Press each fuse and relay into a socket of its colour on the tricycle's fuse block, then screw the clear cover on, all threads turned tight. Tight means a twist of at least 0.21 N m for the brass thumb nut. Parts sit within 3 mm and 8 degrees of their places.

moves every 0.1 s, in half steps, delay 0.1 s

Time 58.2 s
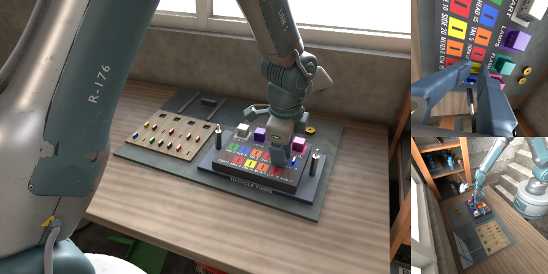C537 R541623402510597520544477587017e492488342

R496492499
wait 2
R496492499500500500510
R496492499500500500506
hold
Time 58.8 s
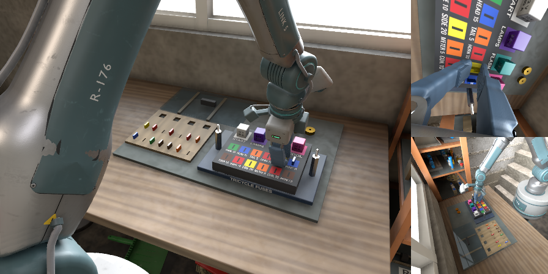C537 R541623402511597520544477587020e492488342

hold
R496484497
R493462494
R475440503498500500500
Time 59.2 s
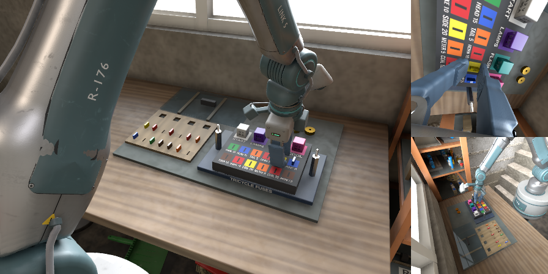C537 R541619402510597520544477587023e490486340

R445432519
R416440540
R395456554
R383476562498500502500
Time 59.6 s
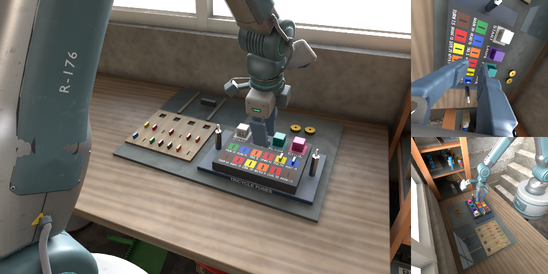C537 R526607408511597519544478587023e479480338

R380488567
R381500569
R384510568
R390524565
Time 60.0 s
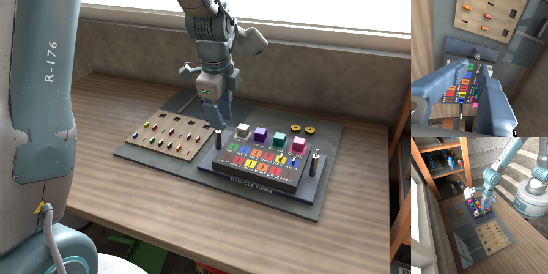C537 R498608423511598518544479587023e469481344

R405538562
R428552552499498504500
R453562539
R476560526
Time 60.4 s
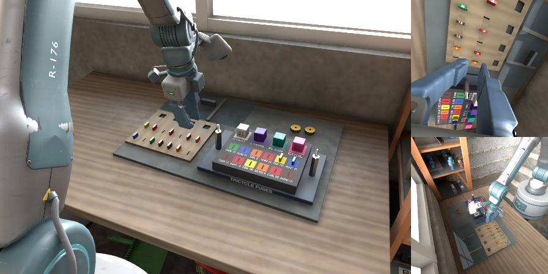C537 R485617433509598517544481588023e464487356

R491550514
R499530506
R500512500
hold
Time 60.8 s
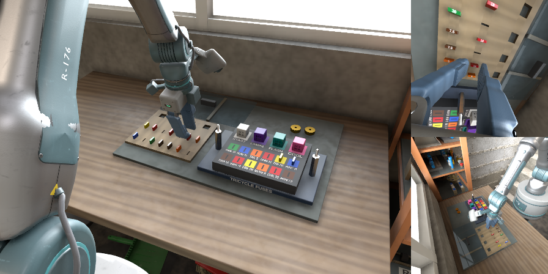C537 R484625435509598517544480588023e464491361

hold
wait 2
R503498496
hold
R503498496
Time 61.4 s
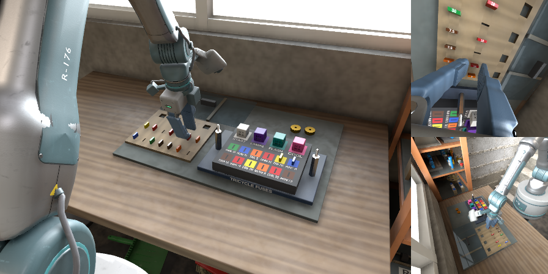C537 R484625435509598518544480588023e464491361

hold
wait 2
R502510500
R504524503500502500500
R504528503
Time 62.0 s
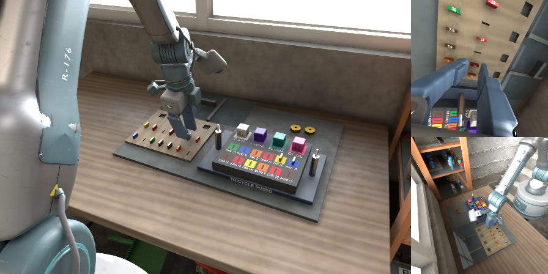C537 R485626435509598518544480588023e465493363

R502520500
R500508498
R499502496500500500477
hold
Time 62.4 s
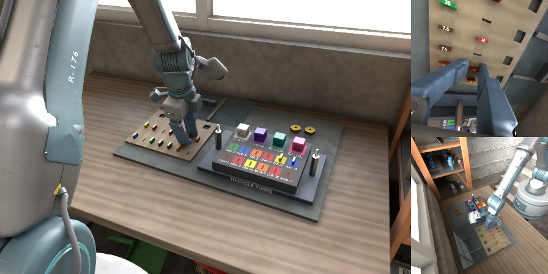C537 R485630436509598517545480587023e465494364

hold
hold
R500496498
R500478498
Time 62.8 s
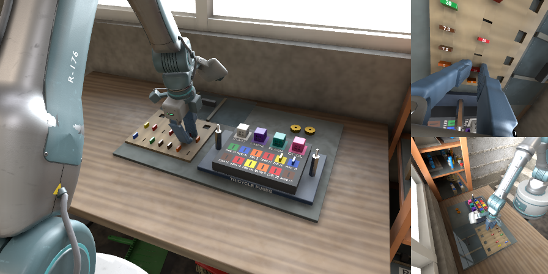C537 R485631435509598517545481587017e465494364

R503454496
R512424490
R526406481
R554404464502500500500
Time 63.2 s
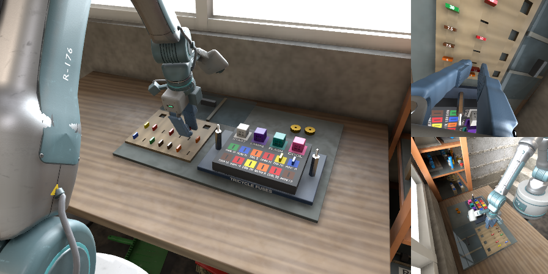C537 R486620434509598517545480587017e465488356

R583420446
R604448432500500498500
R613470427
R616492424500500498500
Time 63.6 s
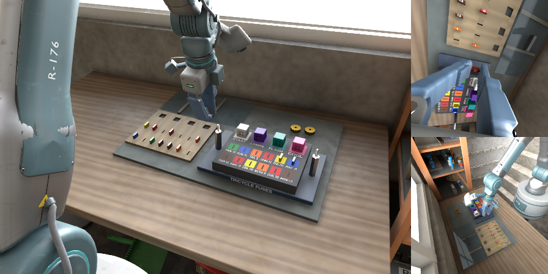C537 R504606424509598519544479587017e471481344

R615506426
R604520432
R588532441
R562546456500500498500
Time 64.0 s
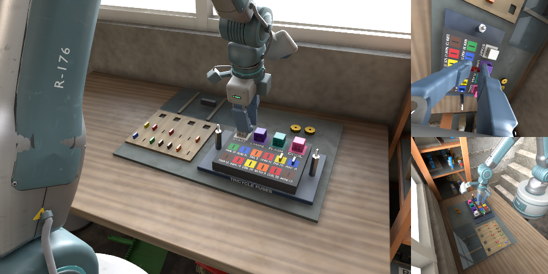C537 R527608410509598519544479587017e482482339

R541552472
R519546488
R505534495
R498518498500500498500
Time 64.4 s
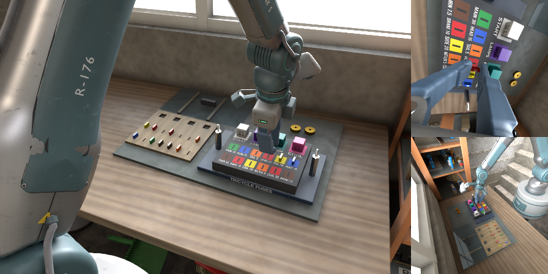C537 R535618405509598519544478587017e488486342

hold
R498498500
hold
hold
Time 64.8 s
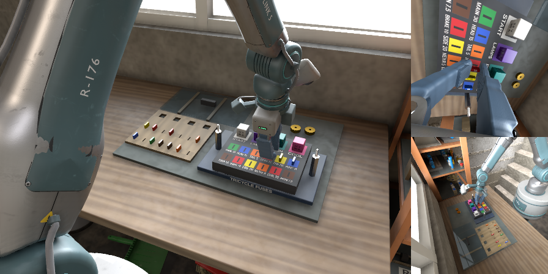C537 R535620405510598520544478587017e488486343

hold
R496496499
hold
R496498499
hold
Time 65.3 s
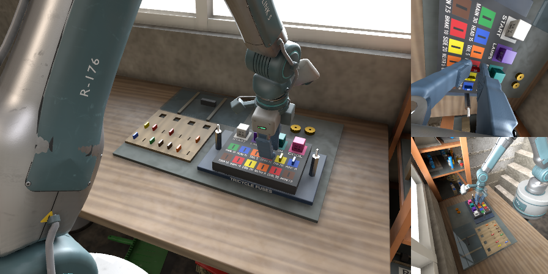C537 R534620405510598520544478587017e488486343

R498498500
hold
R498498500
R500502498502500502500
R500506498
R500508498
R498512498
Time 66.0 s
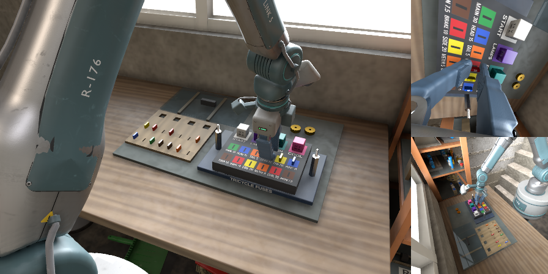C537 R535621405509598520544478587017e489487343

R498520498
R498528498
R498536498
R498534498
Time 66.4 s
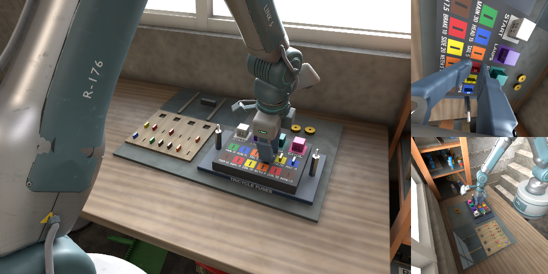C537 R535623405509597520544478587017e490488344

hold
R498528498
R498516498
R498506498
